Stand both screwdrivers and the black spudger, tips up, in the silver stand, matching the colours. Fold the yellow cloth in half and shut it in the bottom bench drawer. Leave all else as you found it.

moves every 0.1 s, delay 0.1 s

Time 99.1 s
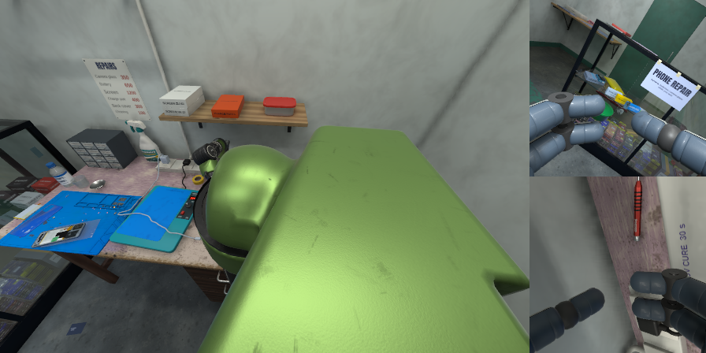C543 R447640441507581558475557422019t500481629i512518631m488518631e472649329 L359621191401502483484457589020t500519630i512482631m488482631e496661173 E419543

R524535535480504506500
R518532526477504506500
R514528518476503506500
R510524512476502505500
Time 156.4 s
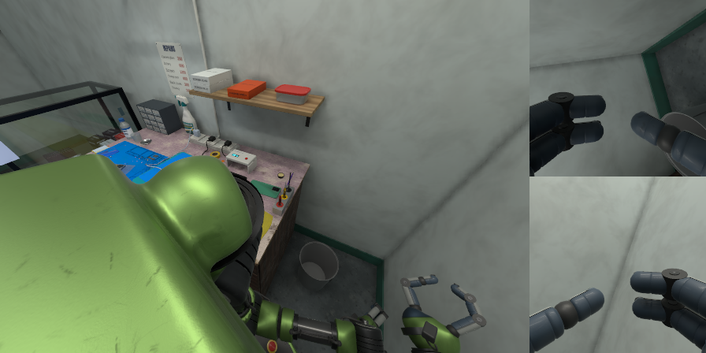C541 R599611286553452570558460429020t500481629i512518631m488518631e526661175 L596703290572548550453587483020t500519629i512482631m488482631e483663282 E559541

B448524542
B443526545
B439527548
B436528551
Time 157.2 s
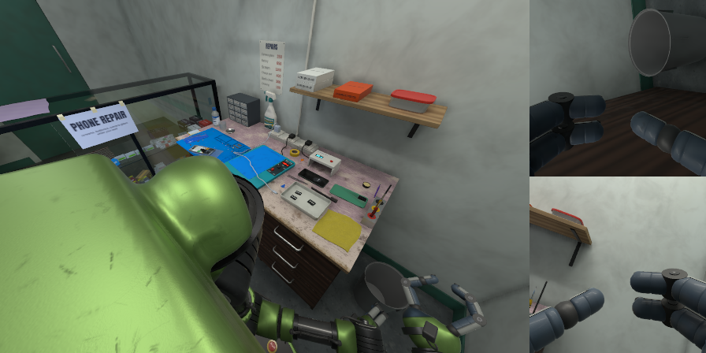C541 R599611286553452570558460429020t500481629i512518631m488518631e528662175 L596703290572548550453587483020t500519629i512482631m488482631e485663282 E559541

B434529552
B436529551
B439527549
B443525546
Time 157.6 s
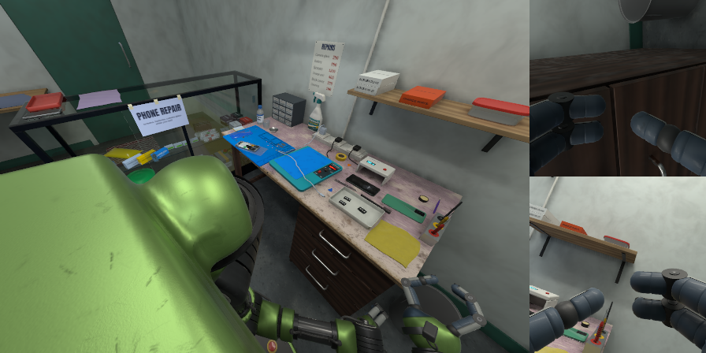C541 R599611286553452570558460429020t500481629i512518631m488518631e528662175 L597703290572548550453587483020t500519629i512482631m488482631e485663282 E559541

B448524542
B453522538
B458519534
B464516529
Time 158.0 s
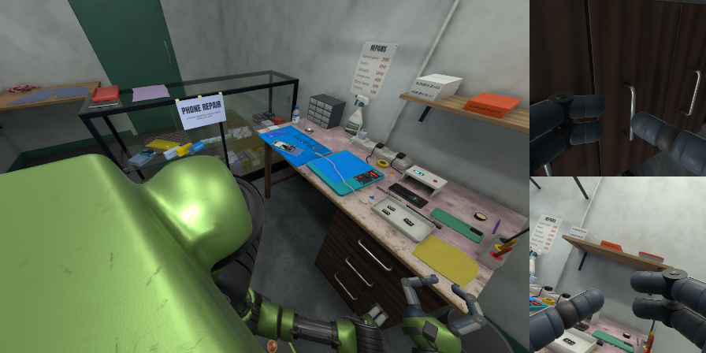C541 R599611286553452570558459429020t500481629i512518631m488518631e527662175 L597703290572548550454587483020t500519629i512482631m488482631e484663282 E559541

B471514523
B479511518
B486507512
B493503506
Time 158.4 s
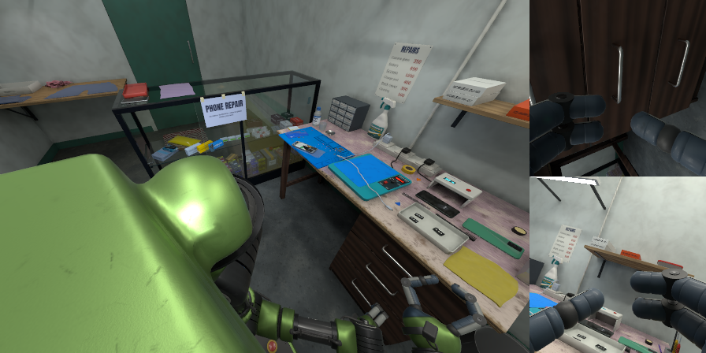C541 R600611286553452570558459429020t500481629i512518631m488518631e526662176 L597703290572548550454587483020t500519629i512482631m488482631e482663282 E559541

hold
hold
hold
hold
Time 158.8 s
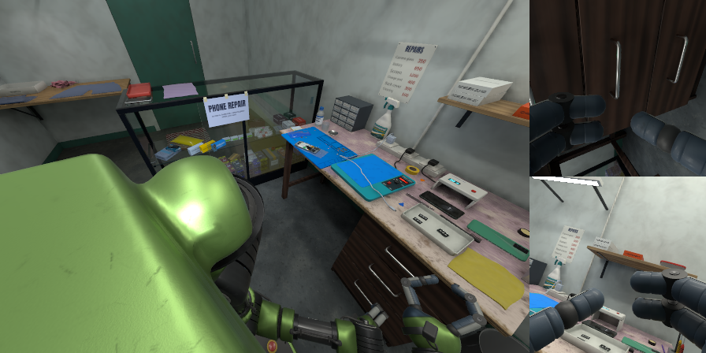C541 R599611286553452570558460429020t500481629i512518631m488518631e525662176 L596703290572548550453587483020t500519629i512482631m488482631e480663282 E559541

hold
hold
R499502500 L500502500
R499507500e500507500 L500507500e500507500
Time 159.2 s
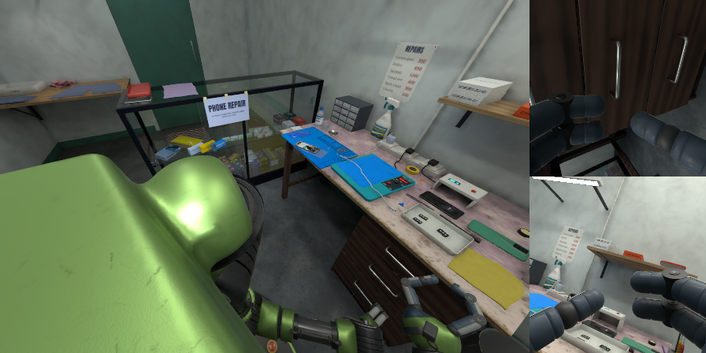C541 R599611286553452570558460429020t500481629i512518631m488518631e525662176 L597703290572548550453587483020t500519629i512482631m488482631e480663282 E559541

R499513500e500514500 L499513500e500514500
R499519499e500521500 L499518500e500521500
R499523499e500525500 L499523500e500525500
R499528499e499527499 L499528500e500527500
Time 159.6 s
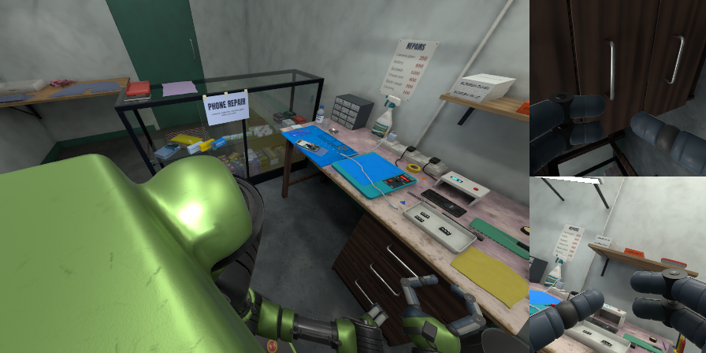C541 R599611286553452570558460429020t500481629i512518631m488518631e525661176 L597703290572548550453587483020t500519629i512482631m488482631e480662282 E559541

R499533500e499528498 L499533499e500528500
R499533500e499528499 L499533499e500528500
R499531500e499528499 L499531499e500528500
R499528500e500528500 L500528500e500528500
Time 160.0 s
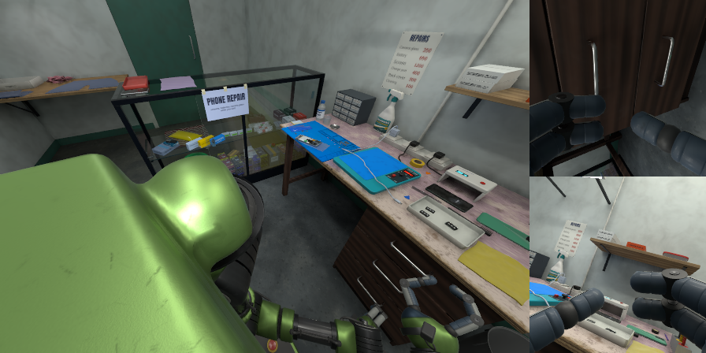C541 R599613286553452570558460429020t500481629i512518631m488518631e524660175 L597705290572548550453587483020t500519629i512482631m488482631e480662282 E559541

R499527500e500528500 L500527500e500528500
R499526500e500528500 L500526500e500528500
R499527499e500528500 L499527500e500528500
R499528499e500528500 L499528500e500528500
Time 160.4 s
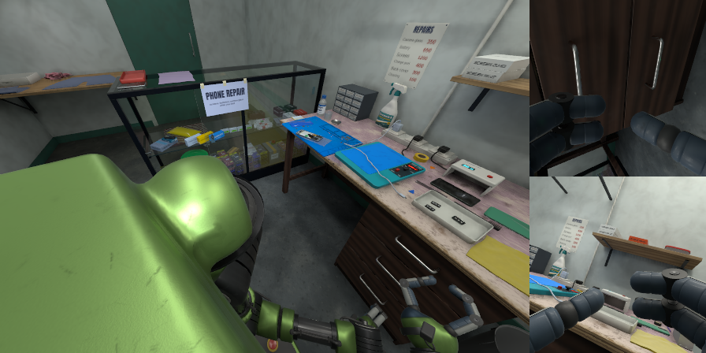C541 R599613286553452570558460429020t500481629i512518631m488518631e524660175 L597705290572548550453587483020t500519629i512482631m488482631e480662282 E559541

R499527499e500528500 L499527500e500528500
R499528500e500528500 L500528500e500528500
R499526500e500528500 L500526500e500528500
R499527500e500528500 L500527500e500528500
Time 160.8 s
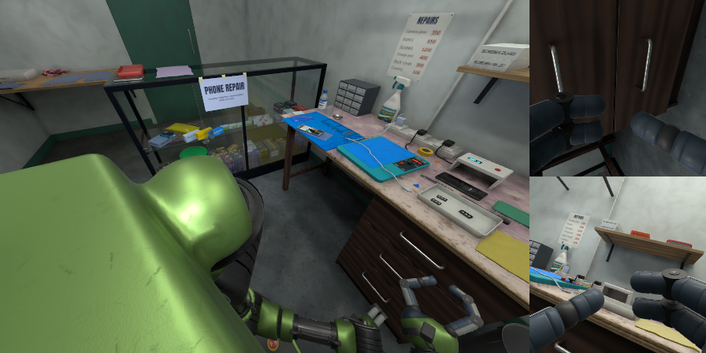C541 R599613286553452570558460429020t500481629i512518631m488518631e524660175 L597705290572548550453587483020t500519629i512482631m488482631e480662282 E559541

R499526500e500528500 L499526500e500528500
R499527500e500528500 L499527500e500528500
R499528500e500528500 L499528500e500528500
R500528500e500528500 L500528500e500528500
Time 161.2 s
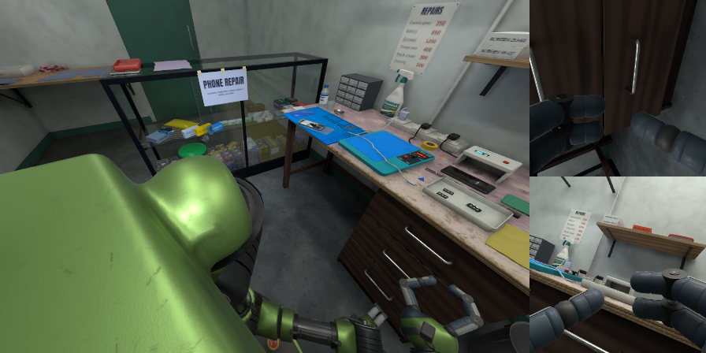C541 R599613286553452570558460429020t500481629i512518631m488518631e524660175 L597705290572548550453587483020t500519629i512482631m488482631e480662282 E559541

R500528499e500528500 L500527500e500528500
R500526499e500528500 L500526499e500528500
R499526499e500528500 L499526499e500528500
R499526500e500528500 L499526499e500528500
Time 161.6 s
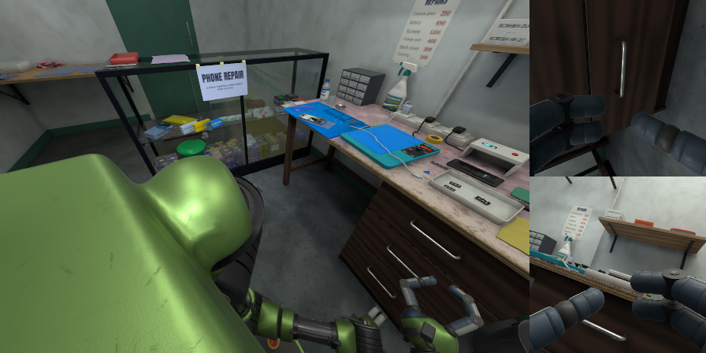C541 R599613286553452570558460429020t500481629i512518631m488518631e524660175 L597705290572548550453587483020t500519629i512482631m488482631e480662282 E559541

R499527500e500528500 L499527500e500528500
R499527500e500528500 L500527500e500528500
R499526500e500528500 L500527500e500528500
R499524500e501528501 L500524500e500528500
